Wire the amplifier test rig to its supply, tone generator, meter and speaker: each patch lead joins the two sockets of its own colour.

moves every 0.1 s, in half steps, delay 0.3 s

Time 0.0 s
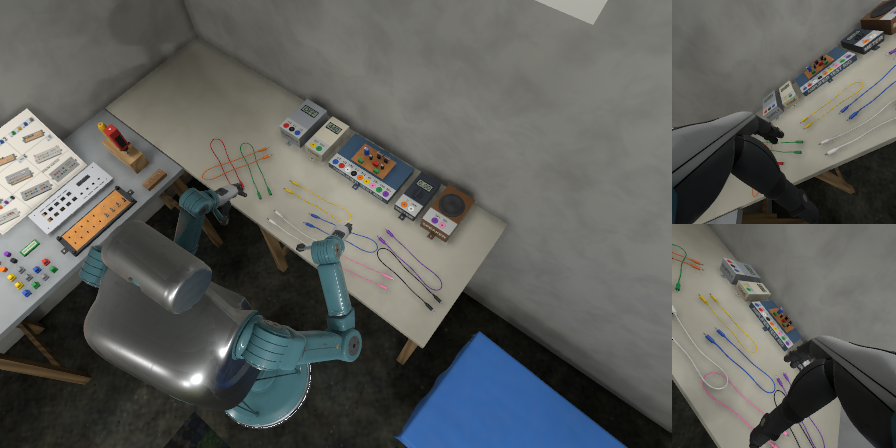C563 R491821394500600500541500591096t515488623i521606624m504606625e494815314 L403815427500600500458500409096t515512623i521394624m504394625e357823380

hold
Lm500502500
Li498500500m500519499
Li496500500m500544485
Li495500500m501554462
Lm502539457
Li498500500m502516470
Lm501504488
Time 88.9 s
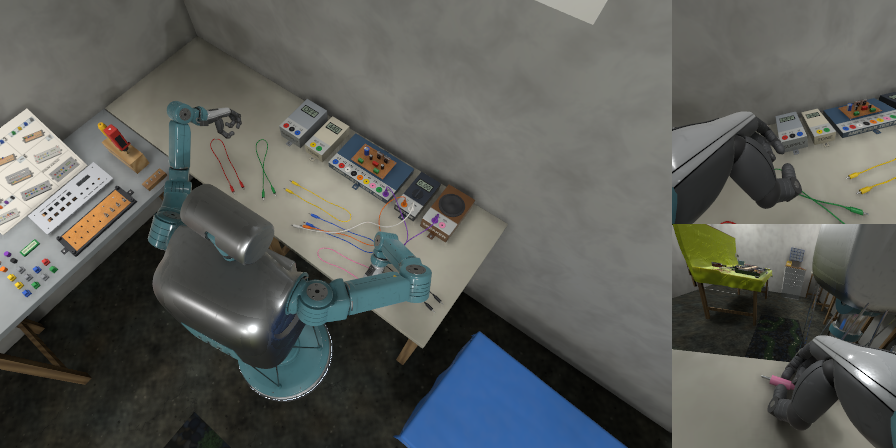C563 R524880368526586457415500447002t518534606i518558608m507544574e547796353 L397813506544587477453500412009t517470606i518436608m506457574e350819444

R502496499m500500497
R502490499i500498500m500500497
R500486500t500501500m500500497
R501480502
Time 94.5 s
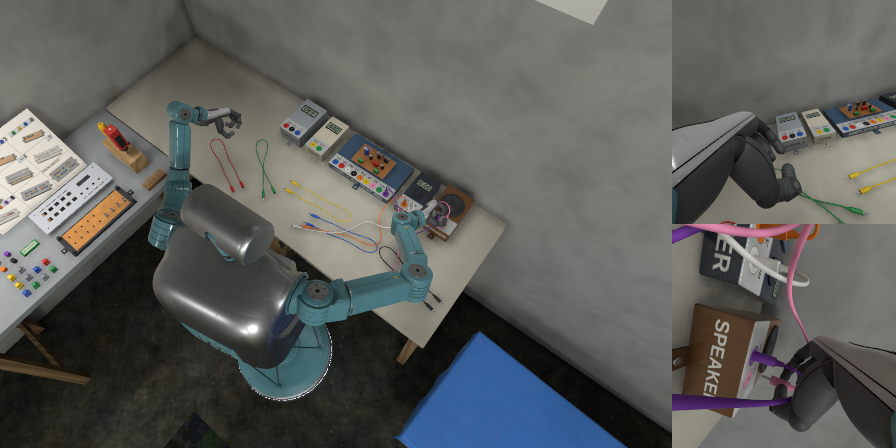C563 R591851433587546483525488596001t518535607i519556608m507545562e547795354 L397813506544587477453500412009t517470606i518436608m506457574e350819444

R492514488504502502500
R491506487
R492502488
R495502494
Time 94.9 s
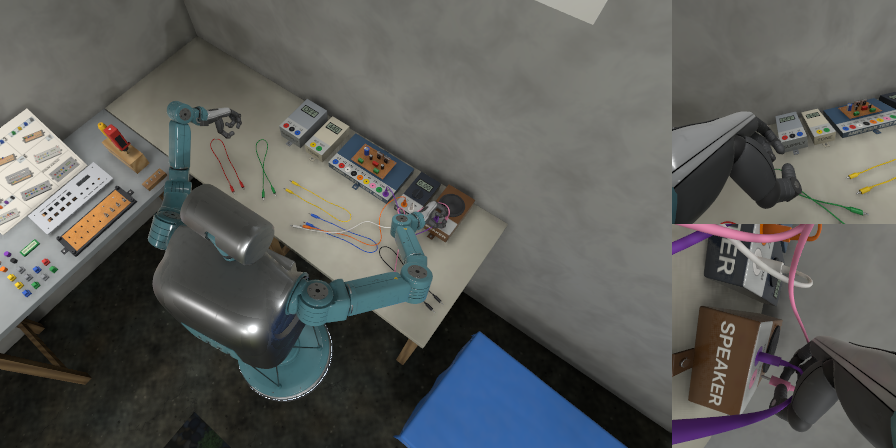C563 R591853432586548484526486596000t518535607i519556608m507545562e546796353 L397813506544587477453500412009t517470606i518436608m506457574e350819444

hold
R499500498
hold
hold
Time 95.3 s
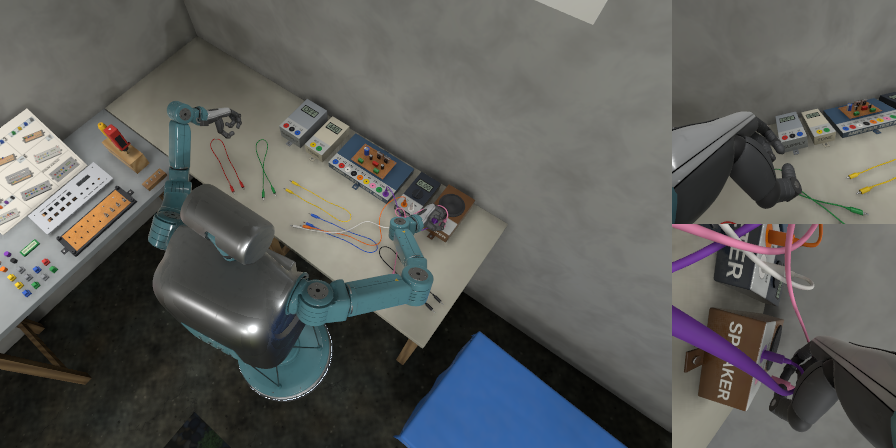C563 R590854430586547483526486596001t518535607i519556608m507545562e547797352 L397813506544587477453500412009t517470606i518436608m506457574e350819444

hold
hold
hold
hold
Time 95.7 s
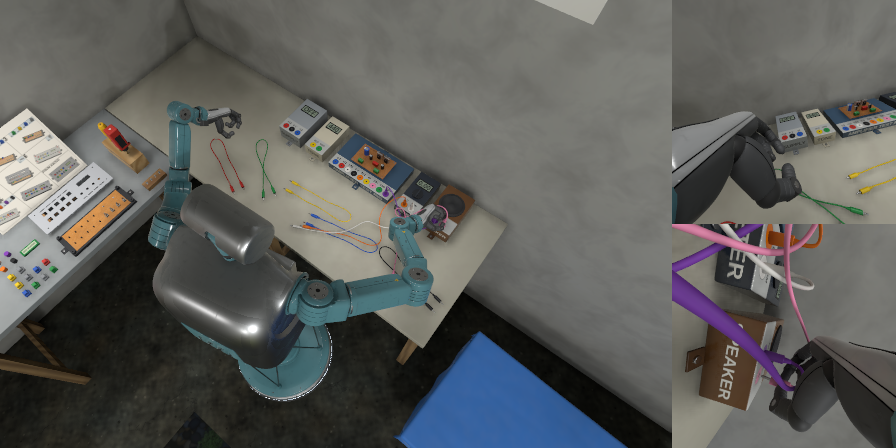C563 R589854430586547483526486596001t518535607i519556608m507545562e547797352 L397813506544587477453500412009t517470606i518436608m506457574e350819444

R501502502
R501504502
R501504502
R500506500
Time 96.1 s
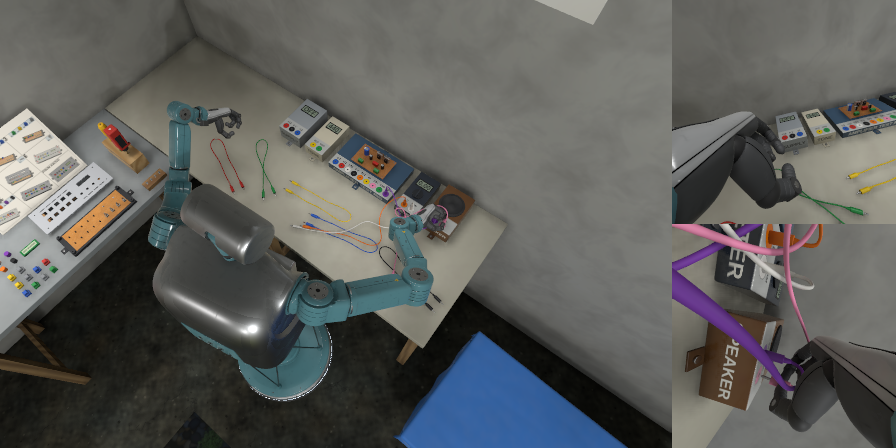C563 R590854430586547483526486596001t518535607i519556608m507545562e547797352 L397813506544587477453500412009t517470606i518436608m506457574e350819444

R500510500
R498514501
hold
R500506500t501509496i501491495m500500501
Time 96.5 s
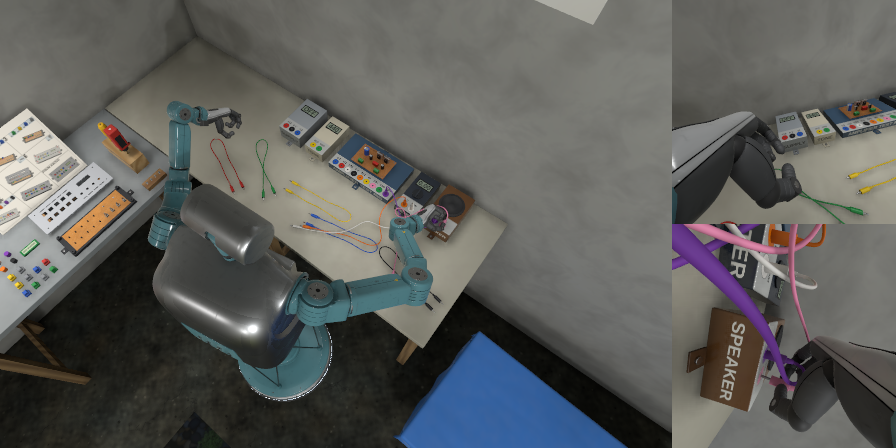C563 R590855430586547483526486596000t518535607i519556608m507545562e547797352 L397813506544587477453500412009t517470606i518436608m506457574e350819444

Rt501510495i501490494
Rt502512494i502488493
Rt502514492i503487492
Rt502515491i503486491
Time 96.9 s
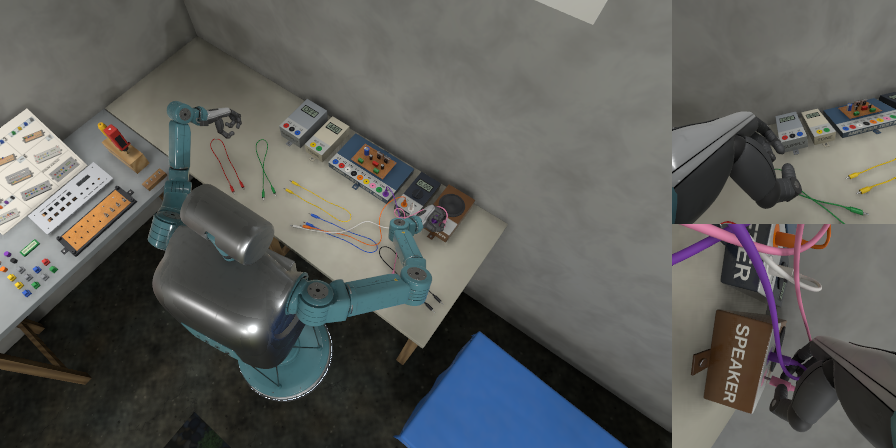C563 R590856431587547484526486596000t517535607i519556608m507545562e546798352 L397813506544587477453500412009t517470606i518436608m506457574e350819444

Rt503519488i504483488
R498504501t504526481i506476481
R494508502t504528480i506475479
R494512502t504528479
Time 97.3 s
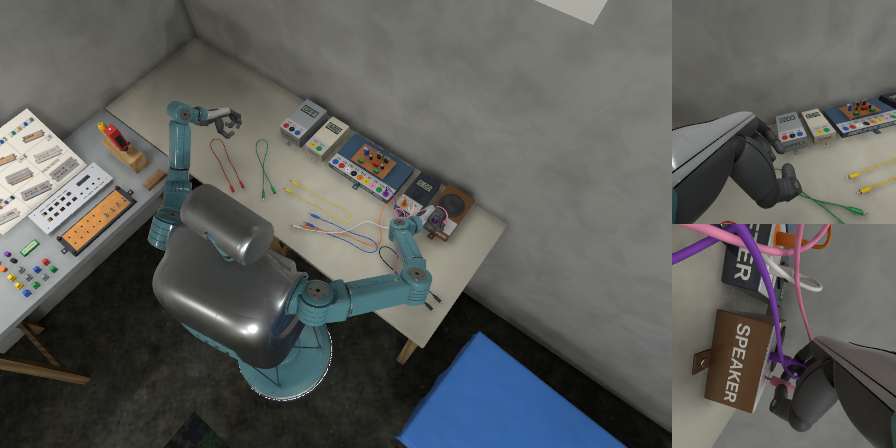C563 R590856430587547484526486596000t517535607i519556608m507545562e546798352 L397813506544587477453500412009t517470606i518436608m506457574e350819444

R496516501i507474478
R494518500t505529478e498502507
R495524497
R496528498
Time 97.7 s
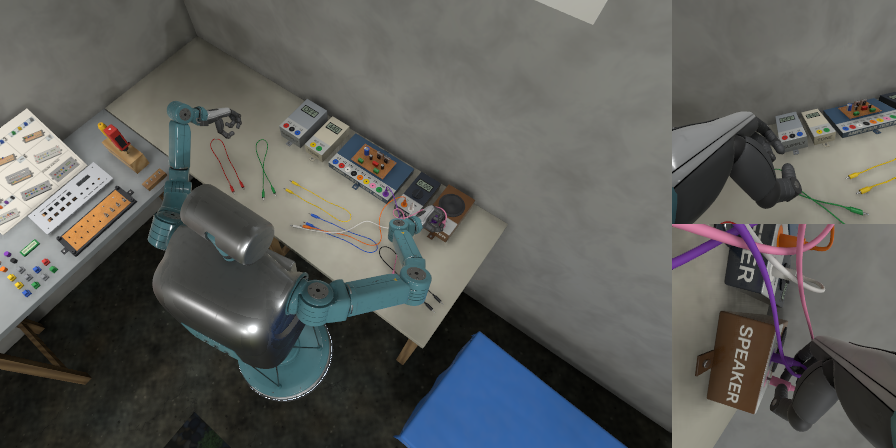C563 R589857430587547483526486596000t517536607i518556609m507545563e546799353 L397813506544587477453500412009t517470606i518436608m506457574e350819444

R496530498i507472476
hold
hold
R497524497
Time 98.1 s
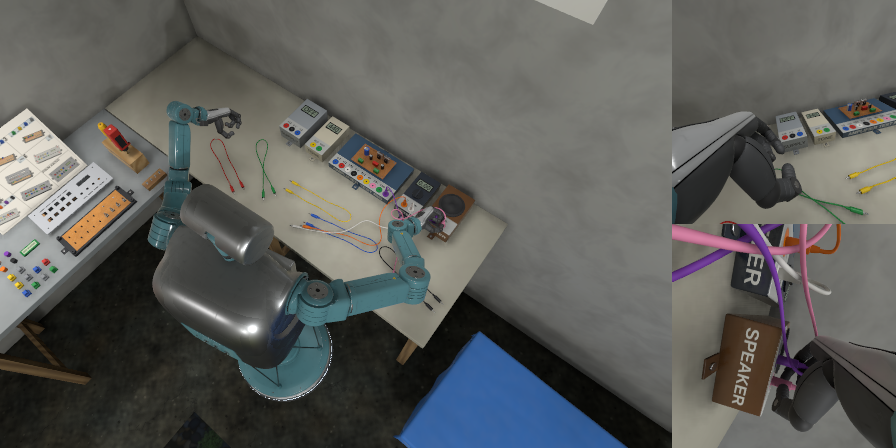C563 R589858430587547484526485595000t515537607i518557609m507545563e546799354 L397813506544587477453500412009t517470606i518436608m506457574e350819444

hold
hold
R497516497
R497508497
